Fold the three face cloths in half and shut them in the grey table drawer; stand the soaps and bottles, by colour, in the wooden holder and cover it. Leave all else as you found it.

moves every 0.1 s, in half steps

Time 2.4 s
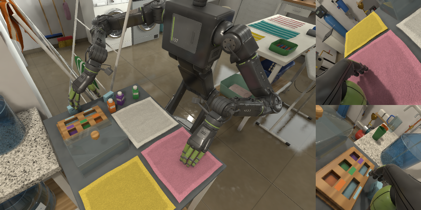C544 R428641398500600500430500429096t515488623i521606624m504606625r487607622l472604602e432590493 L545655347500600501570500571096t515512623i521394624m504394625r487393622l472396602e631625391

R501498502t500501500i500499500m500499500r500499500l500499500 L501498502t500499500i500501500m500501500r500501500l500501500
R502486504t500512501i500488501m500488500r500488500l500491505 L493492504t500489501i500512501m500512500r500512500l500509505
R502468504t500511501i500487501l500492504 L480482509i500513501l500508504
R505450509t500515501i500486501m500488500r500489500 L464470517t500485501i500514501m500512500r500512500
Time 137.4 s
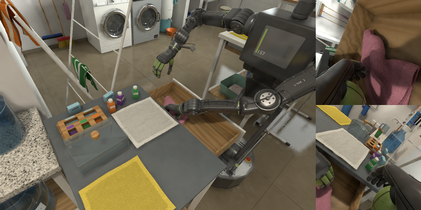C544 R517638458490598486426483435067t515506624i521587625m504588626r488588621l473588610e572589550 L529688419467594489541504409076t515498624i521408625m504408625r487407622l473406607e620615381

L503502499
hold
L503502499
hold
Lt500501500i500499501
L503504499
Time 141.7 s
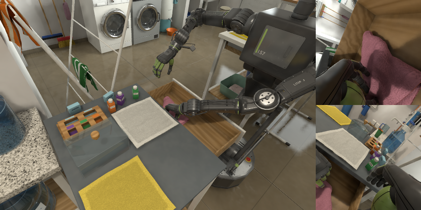C544 R517638458490598486426483435067t515506624i521587625m504588626r488588621l473588610e572589550 L529688419466594489541504409036t515482624i520413625m504451625r487453621l472451610e620615382

Lt502474495i501514500m500504497l500485500
Lt504462488i500522499m500507495r500487500
Lt504465486i500524497m501510495r500497500l501495500
Lt502473487i500520496m501511495r500504500l500502500
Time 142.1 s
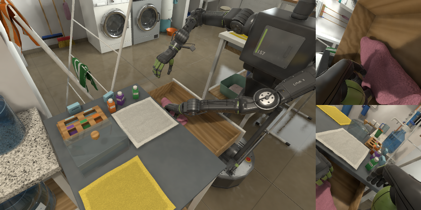C544 R517639458490598486426483435067t515506624i521587625m504588626r488588621l473588610e572589550 L529688420466594489541504409000t520451617i520431624m503454624r487439621l472437610e620615382

Lt500481491i501514496r500506500l500506500
Lt499488495i501512497m502508496r500507500l500506500
L505506494
Lt497487494i500513497m500510495l500503499
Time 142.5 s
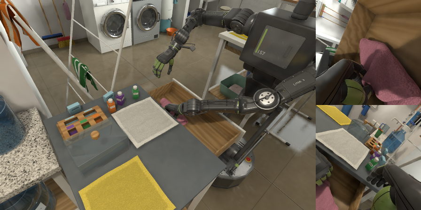C544 R517638458490598486426483435067t515506624i521587625m504588626r488588621l473588610e572589550 L529688419466594489541504409000t522448616i521431624m504454625r487446621l472444610e620615382

Lr500502500
Lt497487493l500502500
Lt497486493i500514496
Lr500501500
L506506496i499515496
Ll500501500
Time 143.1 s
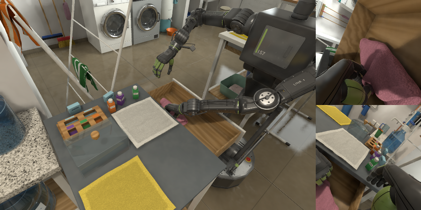C544 R517638458490598486426483435067t515506624i521587625m504588626r488588621l473588610e572589550 L529688419467594489541504409000t522448617i521431624m505453626r487448621l472446609e620615382

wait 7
L504504496
hold
L504506496t497486492
hold
hold
hold
hold
hold
hold
L506504496
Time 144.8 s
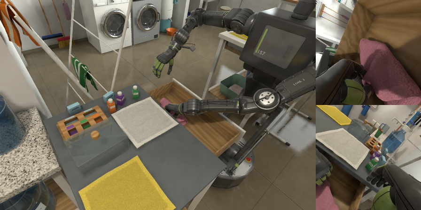C544 R517638458490598486426483435067t515506624i521587625m504588626r488588621l473588610e572589550 L529688419467594489541504409000t522448617i520431624m505453626r487448621l472447609e620615382

hold
hold
hold
L505492498
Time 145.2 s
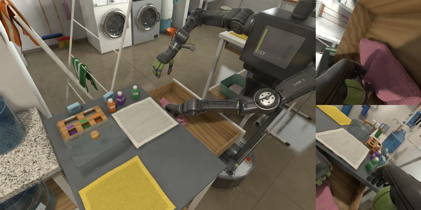C544 R517638458490598486426483435067t515506624i521587625m504588626r488588621l473588610e572589550 L529688419467594489541504409000t522448617i520431624m505453626r487448621l472447609e620615382

L510486498
L513476500
L514466503r500501500
L516460504
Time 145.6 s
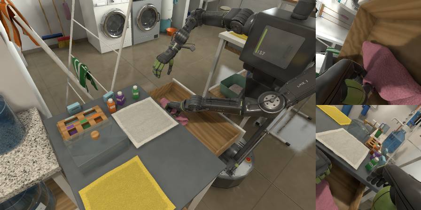C544 R517639458490598486426483435067t515506624i521587625m504588626r488588621l473588610e572589550 L531683419467594488541503409000t522448617i521431624m505453626r487448621l472447609e621614376

L516460504501498498500
L515460505
L515460505503496499500
L514460503504496497500
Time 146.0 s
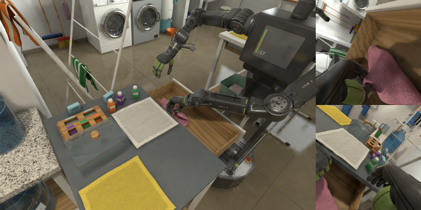C544 R517639458490598486426483435067t515506624i521587625m504588626r488588621l473588610e572589550 L534675420468594488543503410000t522448617i521431624m505453626r487449621l472447609e622611369

L516460504502496496500e497478479
L516460504502496496500e497476479
L516460504504496497500
L515460501504496497500
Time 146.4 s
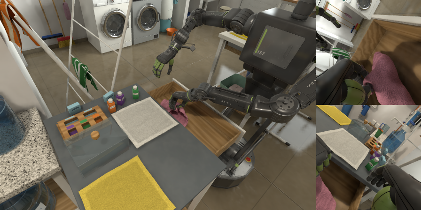C544 R517639458490598486426483435067t515506624i521587625m504588626r488588621l473588610e572589550 L537666421471595490546504411000t522448617i521431624m505453626r487449621l472447609e623606363

L515460501502498496500
L513460497502498496500
L511460496504496497500
L512462495504494497500
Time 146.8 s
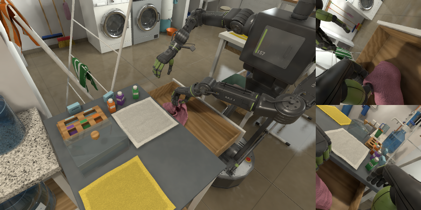C544 R517639458490598486426483435067t515506624i521587625m504588626r488588621l473588610e572589550 L540659421474596491548505412000t522448617i521431624m505453626r487449621l472447609e623603359

L512462490504494497500
L513462488504494497500
L513462488504494497500
L513462487505492498500
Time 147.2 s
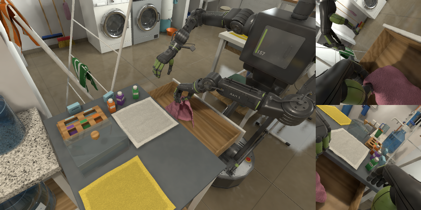C544 R517639458490598486426483435067t515506624i521587625m504588626r488588621l473588610e572589550 L542650418476597492552506415000t522448617i521432625m505453626r487449621l472447609e625600355

L516464486505492498500
L515464483504494497500
L514462485504494497500e507478481
L516462486504492497500
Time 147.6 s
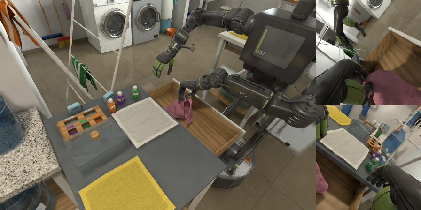C544 R517639458490598486426483435067t515506624i521587625m504588626r488588621l473588610e572589550 L545643415478597494557507418000t522448617i521432625m505453626r487449621l472447609e627596350

L516464486505494498500
L515464483505494498500
L515464483504492497500
L515464483503492499500
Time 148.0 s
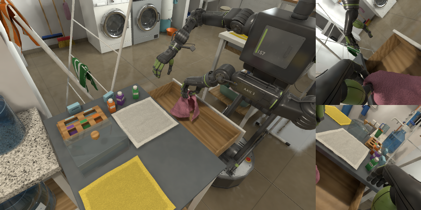C544 R517639458490598486426483435067t515506624i521587625m504588626r488588621l473588610e572589550 L548635411480598496561509422000t522448617i521432625m505453626r487449621l472447609e630593346

L514464485504494500500
L514464485505494498500
L514464485505494498500
L515464483504494500500
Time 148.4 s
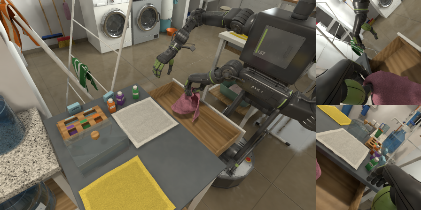C544 R517639458490598486426483435067t515506624i521587625m504588626r488588621l473588610e572589550 L550628408481598499565511425000t522448617i521432625m505453626r487449621l472447609e632591342

L514462485504494500500
L515464483503494499500
L514464485503494499500
L513464482504492500500
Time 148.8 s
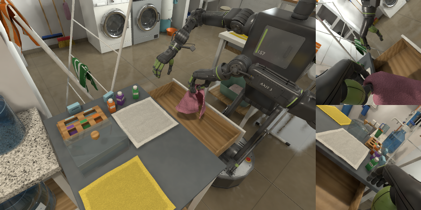C544 R517639458490598486426483435067t515506624i521587625m504588626r488588621l473588610e572589550 L553620405481598500568513428000t522448617i521432625m505453626r487449621l472447609e635587339

L513464482504494500500e515478483
L513464482504494500500e511480487
L513464482504494500500e513486488
L515464483504494500500
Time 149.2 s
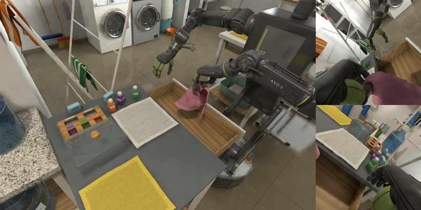C544 R517639458490598486426483435067t515506624i521587625m504588626r488588621l473588610e572589550 L555613401481598503572515432000t522448617i521432625m505453626r487449621l472447609e639584336

L513466482504492500500
L512472486504494500500
L509478491503496499500
L504488496
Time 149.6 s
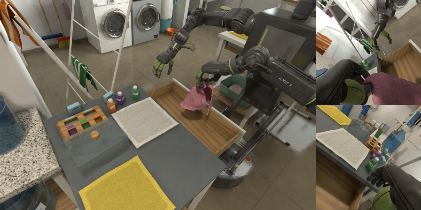C544 R517639458490598486426483435067t515506624i521587625m504588626r488588621l473588610e572589550 L557608398482598504574517435000t522448617i521432624m505453626r487449621l472447609e641582334

hold
L503498499
hold
hold
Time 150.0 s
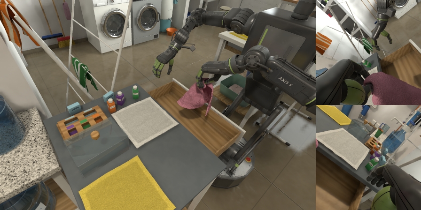C544 R517639458490598486426483435067t515506624i521587625m504588626r488588621l473588610e572589550 L557608398482598504574516435000t522448617i521432624m505453626r487449621l472447609e641581334

hold
hold
hold
hold
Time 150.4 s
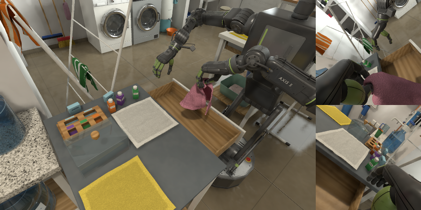C544 R517639458490598486426483435067t515506624i521587625m504588626r488588621l473588610e572589550 L557608398482598504574516435000t522448617i521432624m505453626r487449621l472447609e641581334

hold
L504498500
hold
hold
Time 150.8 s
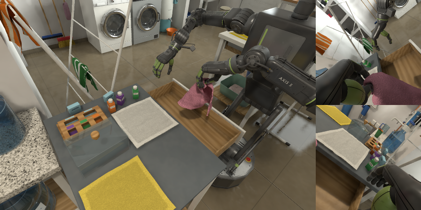C544 R517639458490598486426483435067t515506624i521587625m504588626r488588621l473588610e572589550 L557608398482598504574516435000t522448617i521432624m505453626r487449621l472447609e641581334

L503498499
hold
hold
hold
